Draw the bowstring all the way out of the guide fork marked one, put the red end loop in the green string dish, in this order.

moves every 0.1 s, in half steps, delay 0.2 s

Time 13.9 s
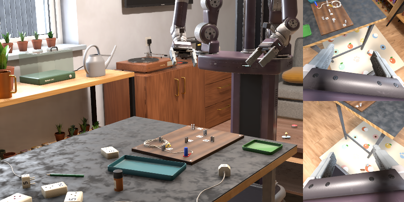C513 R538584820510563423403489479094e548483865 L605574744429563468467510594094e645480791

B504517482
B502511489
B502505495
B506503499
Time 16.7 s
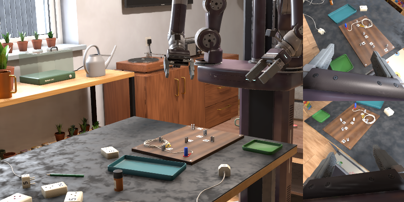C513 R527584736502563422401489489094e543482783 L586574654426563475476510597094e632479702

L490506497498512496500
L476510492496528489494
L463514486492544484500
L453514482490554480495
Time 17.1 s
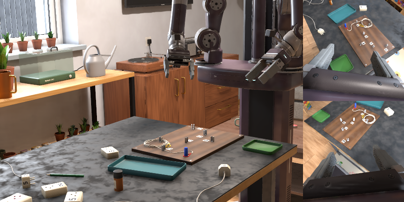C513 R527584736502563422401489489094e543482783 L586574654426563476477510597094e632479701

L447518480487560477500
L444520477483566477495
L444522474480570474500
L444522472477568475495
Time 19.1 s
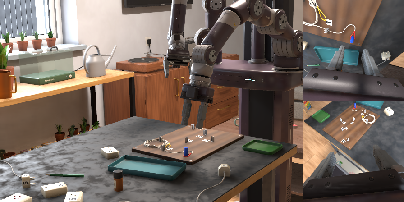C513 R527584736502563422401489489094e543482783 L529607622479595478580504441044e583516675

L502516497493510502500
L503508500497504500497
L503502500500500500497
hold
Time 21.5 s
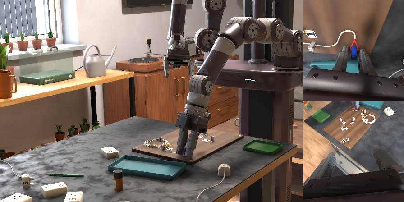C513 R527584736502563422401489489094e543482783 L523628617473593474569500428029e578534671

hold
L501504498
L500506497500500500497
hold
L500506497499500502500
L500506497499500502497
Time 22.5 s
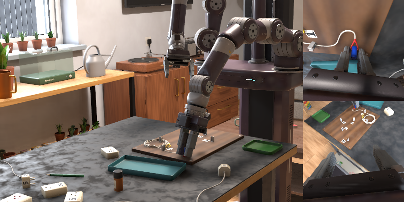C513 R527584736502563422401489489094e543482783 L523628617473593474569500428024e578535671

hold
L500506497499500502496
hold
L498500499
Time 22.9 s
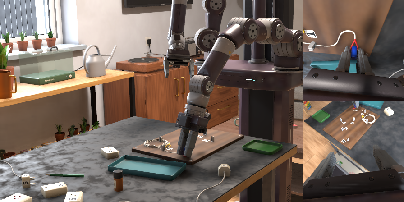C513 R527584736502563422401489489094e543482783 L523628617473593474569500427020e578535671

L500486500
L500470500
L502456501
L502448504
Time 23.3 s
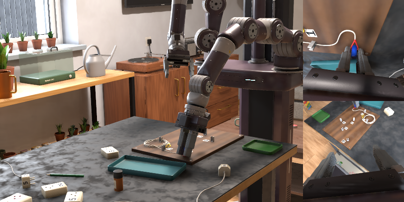C513 R527584736502563422401489489094e543482783 L522627617472592474569500427019e578534671

L502444507
L501440511501502498500
L499430517
L500424523500504500500
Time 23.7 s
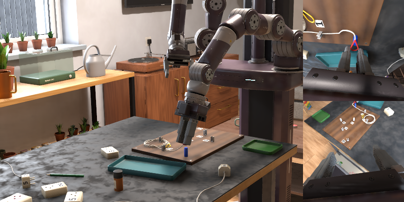C513 R527584736502563422401489489094e543482783 L522617617472592473569500427019e580526673

L502422524500504500500
L501432521
L499446517501502498500
L500466510
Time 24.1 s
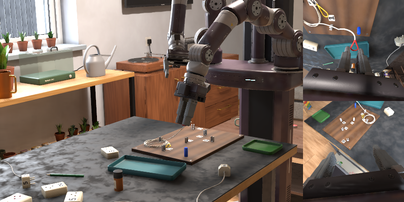C513 R527584736502563422401489488094e543482783 L522601621471592474567500426019e583514678

L501484506
hold
hold
hold
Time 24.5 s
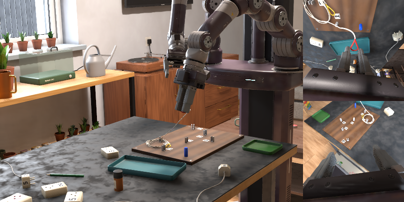C513 R527584736502563422401489489094e543482783 L522593624472593475566500425019e584509680

hold
hold
hold
hold
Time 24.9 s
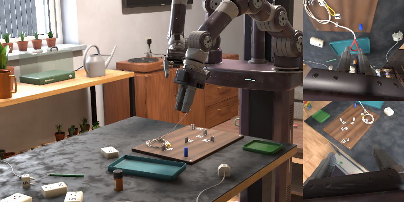C513 R527584736502563422401489489094e543482783 L522593624472593475566500425019e584509680

hold
hold
hold
hold
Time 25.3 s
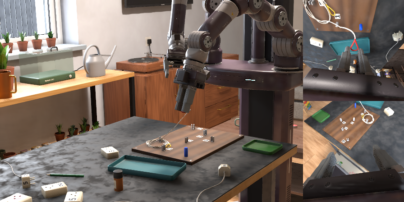C513 R527584736502563422401489489094e543482783 L522593624472593475566500425019e584509680

hold
hold
hold
hold
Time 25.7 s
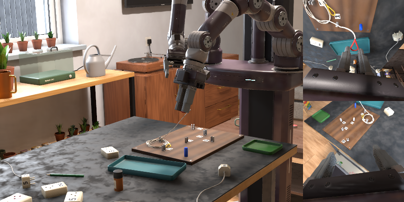C513 R527584736502563422401489489094e543482783 L522593624472593475566500425019e584509680

hold
hold
L518510503
L535522507500498500500
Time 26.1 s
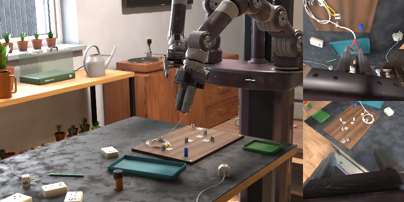C513 R527584736502563422401489489094e543482783 L522593624472593475566500425019e584509680

L553534510502494501500
L567544514502492501500
L581550517501492498500
L588552517502492497500
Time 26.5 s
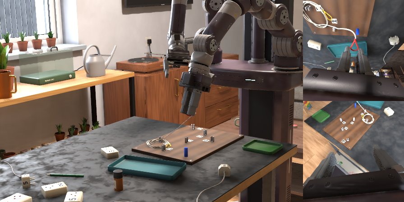C513 R527584736502563422401489488094e543482783 L528597625472593474568500426019e587507680

L591550520502490497500
L594548519502488497500
L595546518502488497500
L595544518501486498500
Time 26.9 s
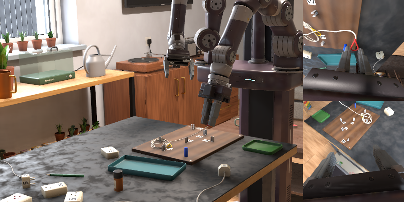C513 R527584736502563422401489488094e543482783 L545607628474593474572501431019e593504679

L597542519501484498500
Re508494499 L599538518502484497500e544502501
Re507494498 L597534519504484498500e553512513
L592532518503484500500
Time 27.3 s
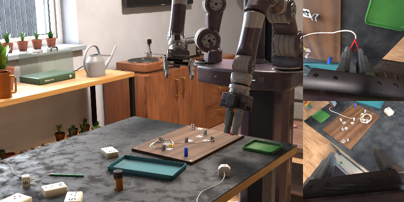C513 R527584736502563422401489488094e543482783 L565616632478594472579500439019e599504677

L579526515503486500500e547508518
L566520513501488498500
L551516509501490498500
L535512507501494498500
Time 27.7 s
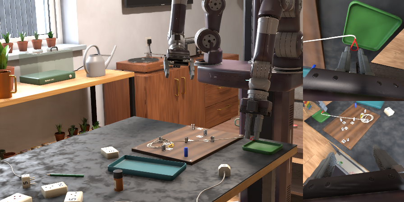C513 R527584736502563422401489488094e543482783 L581622635482594472585500447019e609508681

L519508505501496498500
hold
hold
hold
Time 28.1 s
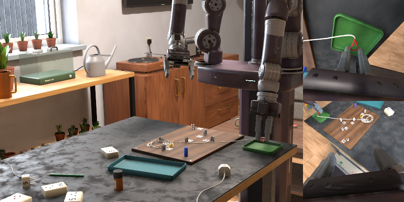C513 R527584736502563422401489488094e543482783 L590624637484595472588500452019e613509682

hold
hold
hold
L502502501
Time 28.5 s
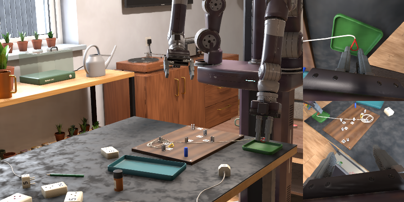C513 R527584736502563422401489489094e543482783 L590624637485595472588500453019e613509682

hold
hold
L503514502
L504526501
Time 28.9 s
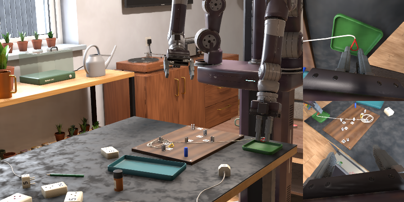C513 R527584736502563422401489489094e543482783 L590624637485595472588500453019e613509682

L504530501
L504526501499500502514
L503516502
hold
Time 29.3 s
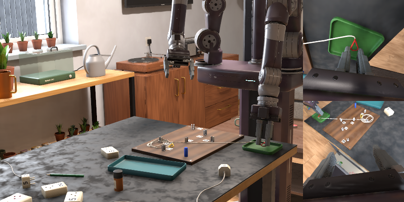C513 R527584736502563422401489489094e543482783 L591629637485595472588500453022e613513682

L502502501
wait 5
L500502500
hold
hold
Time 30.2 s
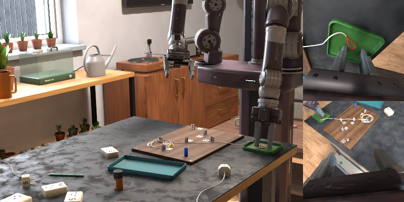C513 R527584736502563422401489489094e543482783 L591630637484595471588500453033e614515683

L502504501
hold
L502498501500500500503
L503478502
L502456504500500500521
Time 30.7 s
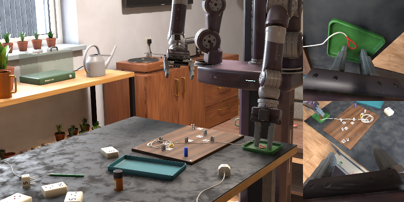C513 R527584736502563422401489489094e543482783 L591630637484595471588500453034e614515683

L505434509
L509420517500500500523
L514414524
L516416528500500500513
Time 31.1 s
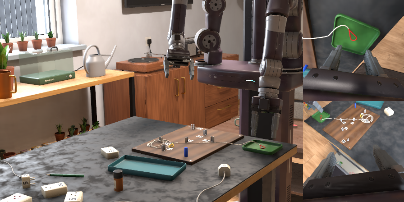C513 R527584736502563422401489489094e543482783 L591618638484594471588500453072e614506684

L516432525
L513450520
L508476509503500500500
L505496504
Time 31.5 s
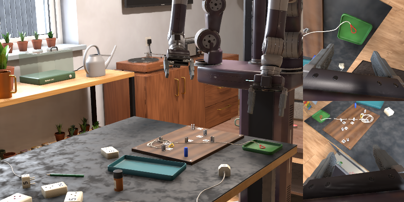C513 R527584736502563422401489489094e543482783 L594601643484594471588500452094e618489690

hold
hold
hold
hold
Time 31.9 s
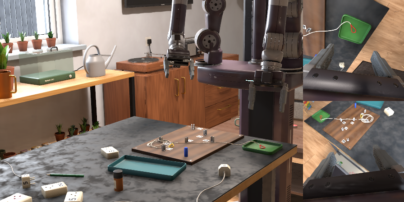C513 R527584736502563422401489489094e543482783 L594599644484595472588500452094e618485691

L504504501
hold
hold
hold
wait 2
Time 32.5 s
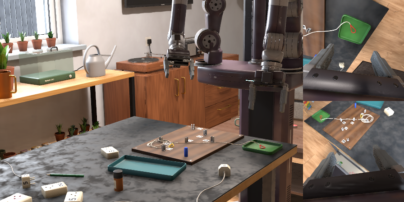C513 R527584736502563422401489489094e543482783 L594599644484595472588500453094e618486691

hold
hold
hold
hold
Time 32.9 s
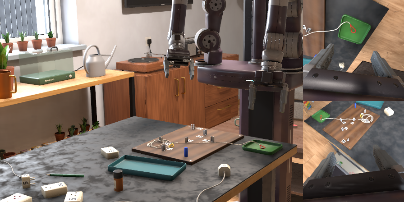C513 R527584736502563422401489489094e543482783 L594599644484595472588500452094e618486691

hold
hold
hold
hold
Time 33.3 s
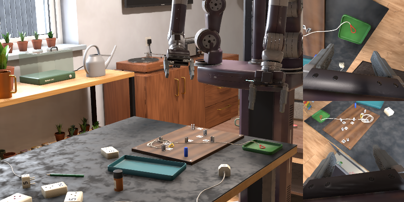C513 R527584736502563422401489489094e543482783 L594599644484595472588500452094e618486691

done
